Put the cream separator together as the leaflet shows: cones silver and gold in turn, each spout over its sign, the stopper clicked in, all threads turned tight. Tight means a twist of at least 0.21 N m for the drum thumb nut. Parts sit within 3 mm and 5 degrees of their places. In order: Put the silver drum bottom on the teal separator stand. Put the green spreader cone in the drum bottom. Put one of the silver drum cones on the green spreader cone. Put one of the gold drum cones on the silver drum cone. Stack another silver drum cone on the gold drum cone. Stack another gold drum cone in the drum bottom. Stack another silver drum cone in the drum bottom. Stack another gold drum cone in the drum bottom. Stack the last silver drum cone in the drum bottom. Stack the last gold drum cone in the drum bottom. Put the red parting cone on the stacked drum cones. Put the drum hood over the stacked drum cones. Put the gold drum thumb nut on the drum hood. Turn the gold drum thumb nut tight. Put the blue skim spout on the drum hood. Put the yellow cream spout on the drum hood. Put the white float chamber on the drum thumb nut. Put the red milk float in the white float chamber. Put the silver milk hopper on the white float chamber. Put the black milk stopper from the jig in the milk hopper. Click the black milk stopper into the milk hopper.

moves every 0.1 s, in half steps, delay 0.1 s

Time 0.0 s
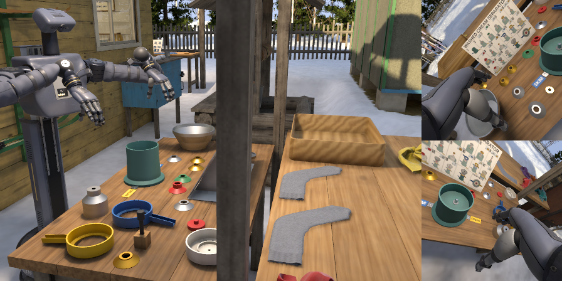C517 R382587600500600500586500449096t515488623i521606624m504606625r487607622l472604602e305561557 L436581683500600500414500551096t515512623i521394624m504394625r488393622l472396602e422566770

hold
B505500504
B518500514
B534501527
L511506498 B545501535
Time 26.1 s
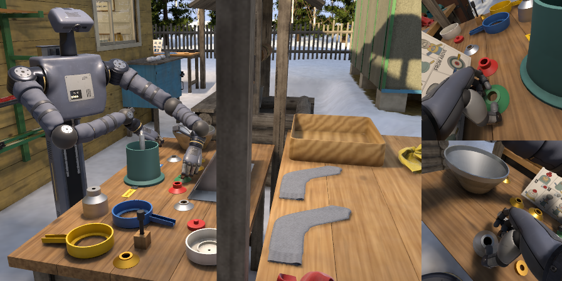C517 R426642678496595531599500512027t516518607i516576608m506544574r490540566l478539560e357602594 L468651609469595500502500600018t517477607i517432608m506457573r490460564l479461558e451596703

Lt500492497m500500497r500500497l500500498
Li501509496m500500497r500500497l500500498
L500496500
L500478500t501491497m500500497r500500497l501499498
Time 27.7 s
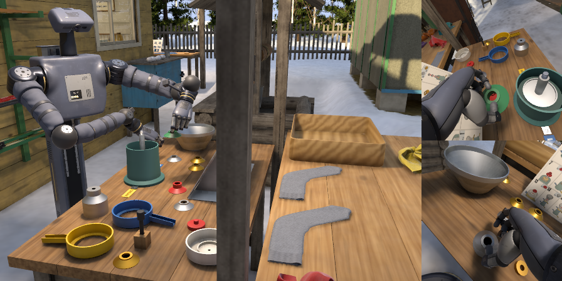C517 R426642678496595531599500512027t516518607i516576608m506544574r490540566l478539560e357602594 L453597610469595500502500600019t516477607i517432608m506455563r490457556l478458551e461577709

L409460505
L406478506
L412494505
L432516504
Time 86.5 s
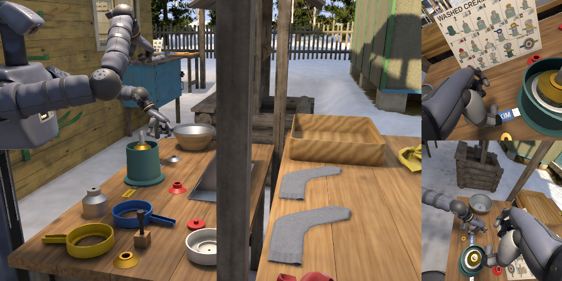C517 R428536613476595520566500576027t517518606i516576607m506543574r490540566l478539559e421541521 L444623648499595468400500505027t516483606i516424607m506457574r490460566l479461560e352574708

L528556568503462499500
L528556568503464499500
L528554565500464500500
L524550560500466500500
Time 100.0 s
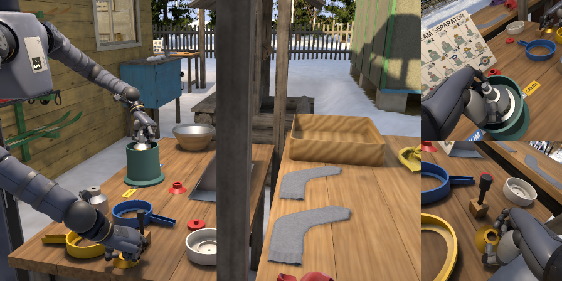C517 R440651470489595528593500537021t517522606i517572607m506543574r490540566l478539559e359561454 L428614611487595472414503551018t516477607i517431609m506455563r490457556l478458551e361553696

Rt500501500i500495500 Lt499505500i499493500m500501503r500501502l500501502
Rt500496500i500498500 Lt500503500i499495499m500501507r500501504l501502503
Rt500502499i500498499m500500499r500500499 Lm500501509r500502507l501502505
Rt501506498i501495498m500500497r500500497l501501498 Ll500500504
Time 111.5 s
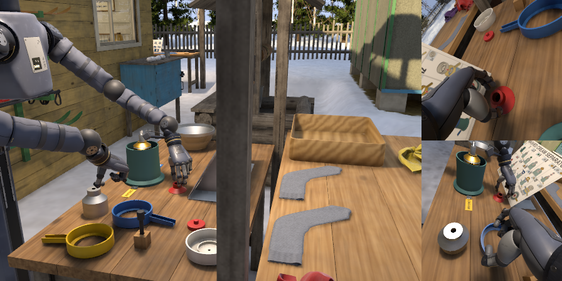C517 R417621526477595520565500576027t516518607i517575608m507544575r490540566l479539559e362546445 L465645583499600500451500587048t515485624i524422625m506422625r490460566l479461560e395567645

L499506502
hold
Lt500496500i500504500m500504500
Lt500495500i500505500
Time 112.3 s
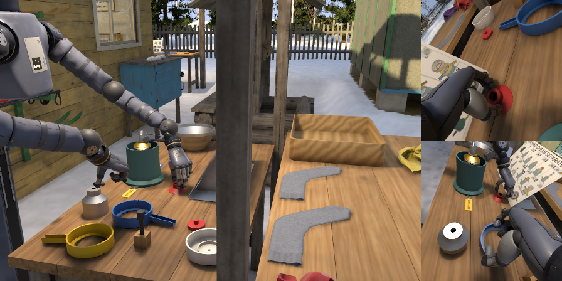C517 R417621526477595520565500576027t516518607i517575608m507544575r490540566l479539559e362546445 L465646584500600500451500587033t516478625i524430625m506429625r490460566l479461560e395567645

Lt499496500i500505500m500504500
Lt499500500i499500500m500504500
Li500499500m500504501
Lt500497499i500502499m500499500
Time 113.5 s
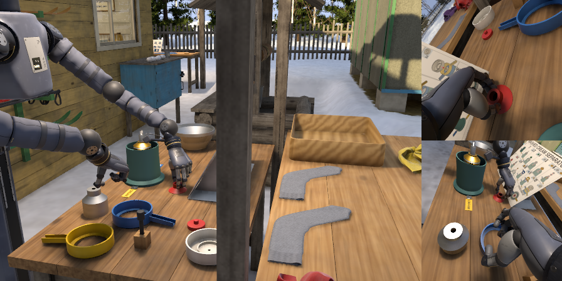C517 R417621526477595520565500576027t516518607i517575608m507544575r490540566l479539559e362546445 L465646584500600500451500587029t515476625i524432626m506432625r490460561l479460555e395567645

Rt501499503i499503505m499499503 Ll500500498
Rt502491512i501513514m498504522 Lm500504498r500499497l500499498
Rt500480517i502524516m498523542 Lt501489498l500499498
Rt500474512i504525509m501555544
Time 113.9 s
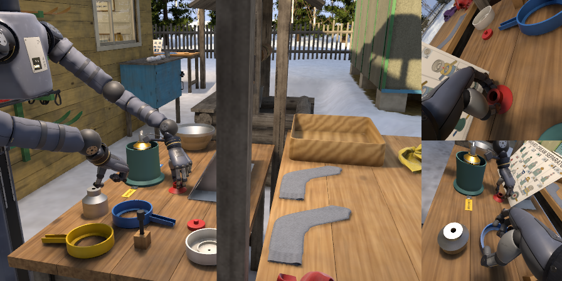C517 R417621526477595520565500576057t517504622i518597624m505554608r490540566l479539559e362546445 L465646584500600500451500587029t515476624i524432626m506432625r490459557l478459552e395567645

Rt500479504i503514502m502553527 Lr500499499l500499499
Rt498490500i504504500m501535508
Rt498496499i502501500m501517500
Ri503501500m500509500 Lr499499499
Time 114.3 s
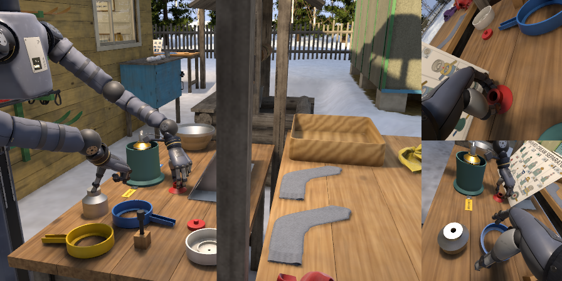C517 R417621526477595520565500576096t516489623i522605624m506601625r490540566l479539559e362546445 L465646584500600500451500587029t515476624i524432626m506432625r490458556l478458551e395567645

Rt499502501i502498501m500501500
R496500502498496499500t500510501i502489501m500488500 L500484500
R490500508496488495500t500515501m500488500 L500460500
R481502516495480494500i500489500m500488500 L499434502e507476543
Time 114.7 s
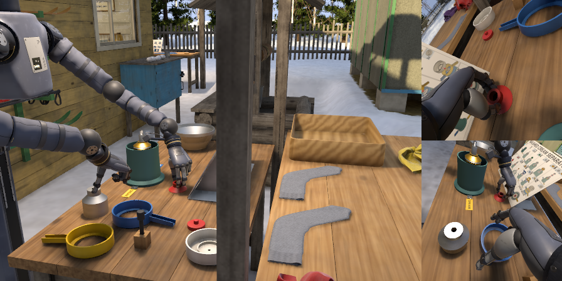C517 R416621526478596518562500578085t515496624i524595626m506595625r490540566l479539559e362546445 L465642584500600500451500587029t515476624i524432626m506432625r490457556l478458551e395566647

R474502521494474491500i500490500m500488500 L495416504e507468553
R471502524494470488500i500490500m500495500 L493404507e506466555
R470502523492468487500t500502498i500496500m500495500 L487400508500500500500e504466554
R469504525492468487500i500497500m500497500 L482398512
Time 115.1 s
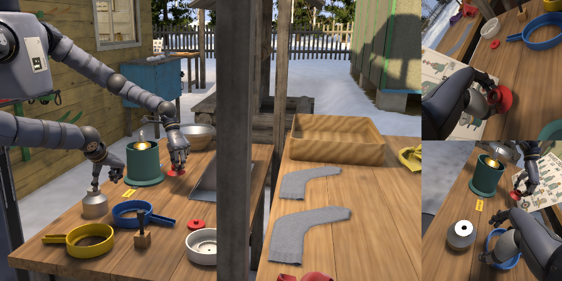C517 R410622530483598509544500590066t515505625i524585626m506586625r490540566l479539559e363548446 L464623585500600500451500587029t515476624i524432626m506432625r490457556l478458551e396559659

R469504525495468487500t500504500m500497500 L476400517
R469502525496468488500t500501500i500500499m500499500 L469406525
R470502523496468488500t500505500i500498500m500497500r500500499l500500499 L461410529
R471504521496470488500t500503500i500499500m500500499r501500500l501500500 L451420536
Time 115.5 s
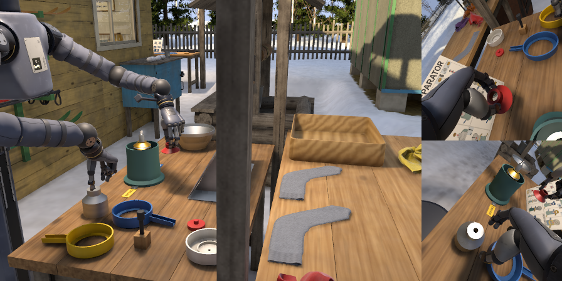C517 R404623535491600502521500598061t515508624i524584625m506583626r490540566l479539559e364550448 L457602590501600500451500587028t515476624i524432626m506432625r490457556l478458551e394552671

R471504521497472486500t500505500i500497500m500498499r500500499 L441432544
R474502516498476489500t499500500i500501500m500501500r500500501l500500501 L430448552
R480502511500482493500i500501500 L423464559
R490502508501490496500t500499500 L423482559
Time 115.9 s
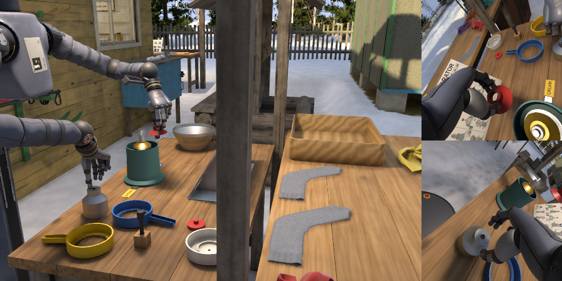C517 R399624539500600500504500600057t515511624i524583625m506583625r490540566l479539560e365551449 L442590601501600500451500587028t515476624i524432626m506432625r490457556l478458551e384547686

R495500504 L424498557500500500500e433472563
L437508546
L455512534
L475510519
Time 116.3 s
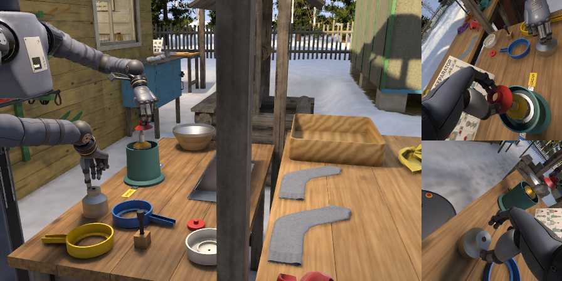C517 R398624539500600500502500600058t515511624i524583625m506583625r490540566l478539560e365551449 L429591611501600500451501587028t515476624i524432626m506432625r490457556l478458551e372542697

hold
L500502500
hold
hold
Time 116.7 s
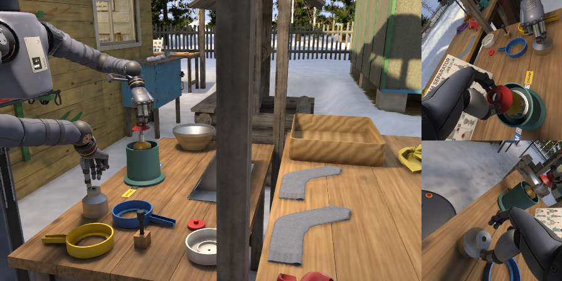C517 R399624539500600500502500600058t515511624i524583625m506583625r490540566l478539560e365551449 L428591612501600500451500587028t515476624i524432626m506432625r490457556l478458551e370541698

L500506500498500503500
L500516500495500507500
L502524501497500508500
L502526501497500508500
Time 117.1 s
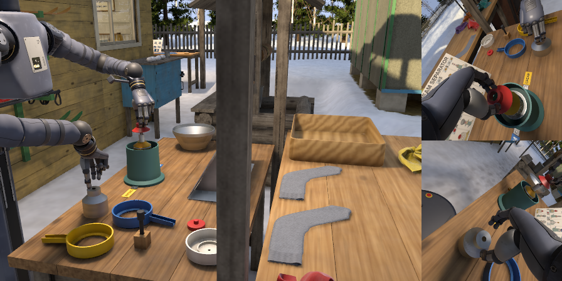C517 R399624539500600500502500600058t515511624i524583625m506583625r490540566l478539560e365551449 L428595612496600498451500587028t515476624i524432626m506432625r490457556l478458551e370543697

L500526500
R500500500 L500524500
L499516502
Li499507498m500504499
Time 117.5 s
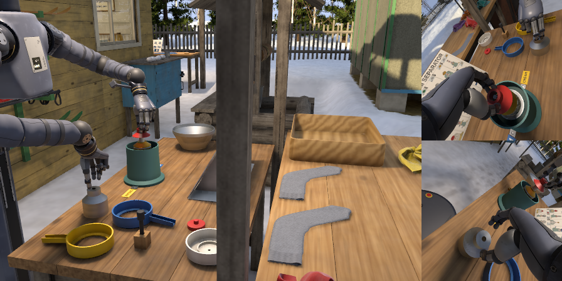C517 R399624539500600500502500600058t515511624i524583625m506583625r490540566l478539560e365551449 L428599612495600497451500587028t515476624i524432626m506432625r490457556l478458551e370544696

L500502500
hold
hold
R499512502 L500502500
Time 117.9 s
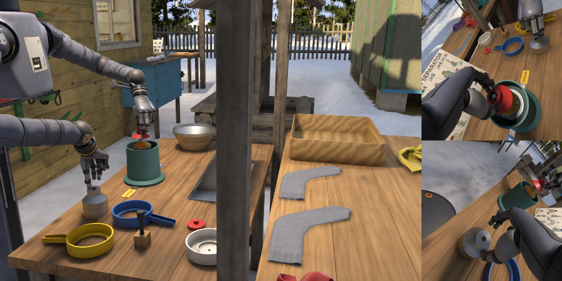C517 R399624539500600500502500600058t515511624i524583625m506583625r490540566l478539560e365551449 L428600612495600497451500587028t515476624i524432625m506433625r490457556l478458551e370545696

R499530502 L500508500498500499500
R499538502 L498518499
R500536500 L500524500
R498526499 L500528500
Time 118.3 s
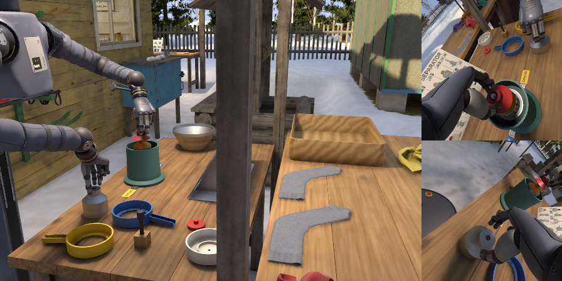C517 R399631539500600500502500600058t515511624i524583625m506583625r490540566l478539560e365554451 L428604612496600497451501587028t515476624i524432625m506433625r490457556l478458551e369546696

R498512499 L498530499
L498522499
L500510500
hold
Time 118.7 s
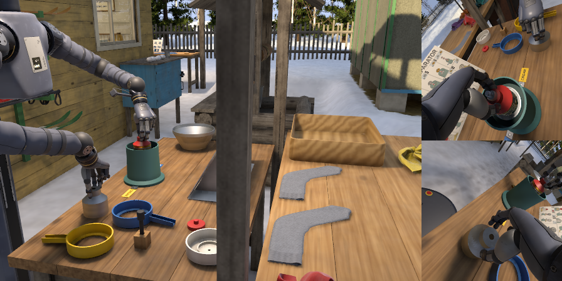C517 R398632539500600500502500600058t515511624i524583625m506583625r490540566l478539560e365555451 L428607611496600497451501587028t515476624i524432625m506433625r490457556l478458551e369548695

Rt500501500i500499500m500499500
Rt500505500i500495500m500495500 Lt501495499i500503499m500502499
Lt500501500i500499500m500499500
Rt500505500i500495500m500495500 Lt500502500i500498500m500498500
Rt500504500i500495500m500495500 Lt500503500i500497500m500497500
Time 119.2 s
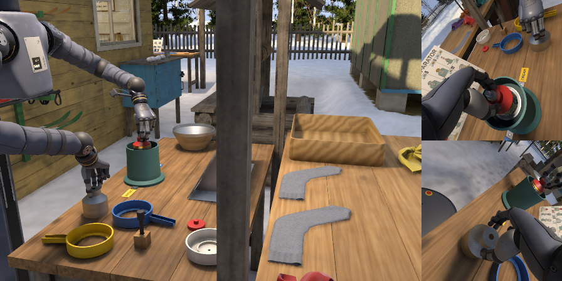C517 R398632539500600500502500600048t515515625i524578625m506578625r490540566l478539560e365555451 L428607611496600497451501587032t514478625i524431625m506431625r490457556l478458551e369548695

Rt500504500i500495500m500495500 Lt500503500i500496500m500496500
Rt500504500i500495500m500495500 Lt500506500i500493500m500493500r500501502l500501502
Rt500504500i500495500m500495500 Lr500501504l501502503
Rt500499500i500495500m500500499 Lm500496500r501503505l501502506
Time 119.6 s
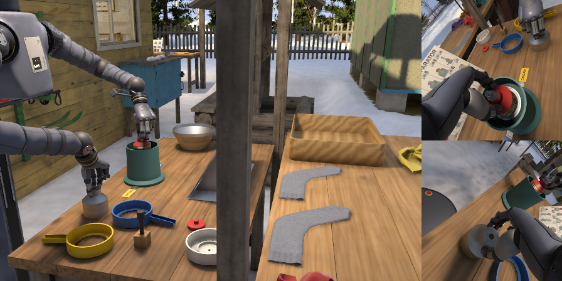C517 R398632539500600500502500600041t515518625i524574626m506574625r490540566l478539560e365555451 L428607611496600497451501587041t514482625i524425626m506426625r490458557l478459552e369548695

Rt500504499i500499499m500499499r500500499l500500499 Lt501501500r500501506l500500504
Rt500509498i499498499m500497499r500500497l500501498 Lr500500504l500500503
Rt501513498i499497499m500495499l501500497 Lr500499503l500500502
Rt501509499r500500497l501501497 Lr500500502
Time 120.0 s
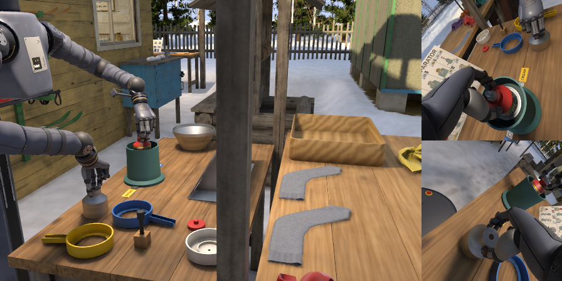C517 R398632539500600500502500600039t515519624i524573625m506573625r490540564l478539558e365555451 L428607611496600497451501587046t515484625i524423625m506423625r490459563l478460557e369548695

Rr500500497 Lr500500502l500500501
Rr500500497l501501498 Ll501500501
Rr500500497l500500498 Lr500500501
Rt500509499r500500497l500500498
Ll500501501
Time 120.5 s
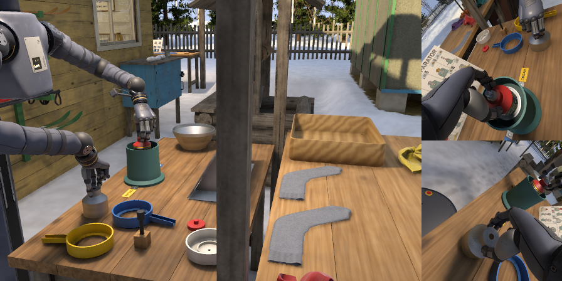C517 R398632539500600500502500600039t515519624i524573625m506573625r490540560l479540554e365555451 L428607611496600497451501587046t515484625i524423625m506423625r490459566l479460559e369548695

R501486503r500501497l500501498 L500486500
R504464508 L500462500t500499500i500501500
R510444524500502500500 L499446502
R517432546501504503500r500501499l500501498e533500513 L501440503500502500500
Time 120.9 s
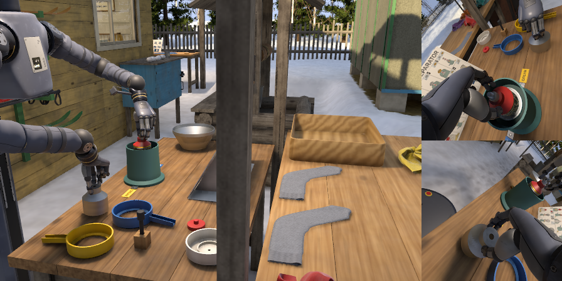C517 R399626542500600500503500600039t515519624i524573625m506573625r490541557l478541552e366554451 L428601611496600497451501587045t515483625i524424625m506423625r490460566l478461560e369545696

R524426560t500510498i500495499 L514456512
R528426568500504500500t500511498m500494498r499501499 L530482528501504498500
R531428572500506500500r499501499 L544510545501508498500
R529430574500506500500 L556526560501508498500
